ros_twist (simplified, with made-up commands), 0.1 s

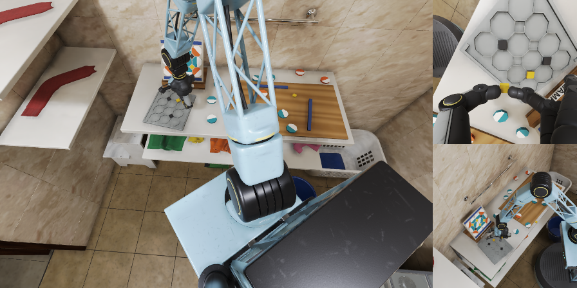R 645 -64 71, 5 0 -100, 100 -8 5, 12, tips 0 -19 158, 30 119 162, 0 15 160, -30 118 163. Camera -5 168 853, 40 -26 -88, -55 -84 0

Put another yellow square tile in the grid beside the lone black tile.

twist: {linear: {x: 0.079, y: 0.245, z: -0.073}, angular: {x: 0.01, y: 0.01, z: 0.12}}
gripper: {position: 0.008}
thumb: {thumb_x: 0.000, thumb_y: 0.000, thumb_z: 0.000}
index: {index_x: 0.000, index_y: 0.000, index_z: 0.000}
middle: {middle_x: 0.000, middle_y: 0.000, middle_z: 0.000}
ring: {ring_x: 0.000, ring_y: 0.000, ring_z: 0.000}
